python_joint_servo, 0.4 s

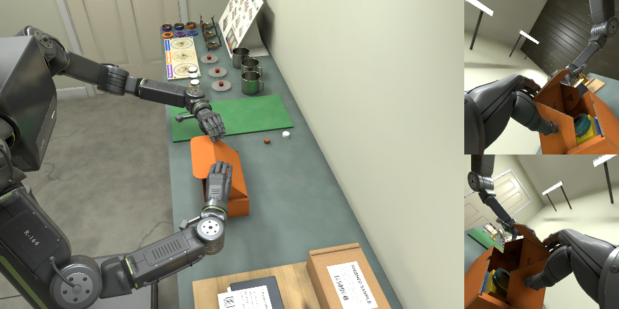R joints 28 33 -36 79 135 -53 -100, 536 -78 146, 27 77 -58, 7 59 81, 63, tips 13 2 104, 18 79 105, 3 76 105, -11 77 102, -23 78 91. L joints 31 35 -40 78 140 -53 -103, 537 83 146, 26 -77 -58, -7 59 -81, 63, tips 12 -2 105, 18 -79 105, 3 -76 105, -11 -77 102, -23 -77 91. Torso joints 831. Base. Camera 488 -756 889, 9 72 -69, 99 -14 -2
right.servo_j([0.489, 0.579, -0.621, 1.379, 2.360, -0.930, -1.745])
right.gripper.move(0.063)
right.move_thumb(0.013, 0.002, 0.104)
right.move_index(0.018, 0.079, 0.105)
right.move_middle(0.003, 0.076, 0.105)
right.move_ring(-0.011, 0.077, 0.102)
right.move_little(-0.023, 0.078, 0.091)
left.servo_j([0.533, 0.619, -0.702, 1.361, 2.451, -0.919, -1.790])
left.gripper.move(0.063)
left.move_thumb(0.012, -0.002, 0.105)
left.move_index(0.018, -0.079, 0.105)
left.move_middle(0.003, -0.076, 0.105)
left.move_ring(-0.011, -0.077, 0.102)
left.move_little(-0.023, -0.077, 0.091)
torso.move(0.831)
base.move(0.000, 0.000, 0.000)

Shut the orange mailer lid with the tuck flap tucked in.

right.servo_j([0.494, 0.563, -0.612, 1.328, 2.370, -1.018, -1.807])
right.gripper.move(0.061)
right.move_thumb(0.013, 0.002, 0.105)
right.move_index(0.018, 0.074, 0.105)
right.move_middle(0.004, 0.077, 0.105)
left.servo_j([0.539, 0.603, -0.693, 1.309, 2.454, -1.011, -1.851])
left.gripper.move(0.054)
left.move_thumb(0.013, -0.005, 0.105)
left.move_index(0.018, -0.074, 0.105)
left.move_middle(0.003, -0.075, 0.105)
left.move_ring(-0.011, -0.074, 0.102)
left.move_little(-0.023, -0.076, 0.091)
